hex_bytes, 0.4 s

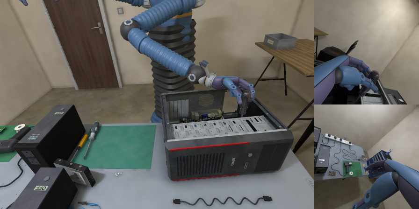R -557 -29 947, 0 100 1, -76 0 -65, 116, tips 15 -27 139, 23 111 142, 6 111 142, -11 112 137. L 291 353 528, 21 24 -95, -98 7 -20, 29, tips 14 -19 145, 24 -63 142, 6 -62 142, -10 -36 58. Camera 598, -5 55 83, 100 9 0

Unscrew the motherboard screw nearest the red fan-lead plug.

7F27FF7FF80080080000080080080080080080080080080080080080080B7EC7F86FD81783EE1B800800800800800800800800800800800800
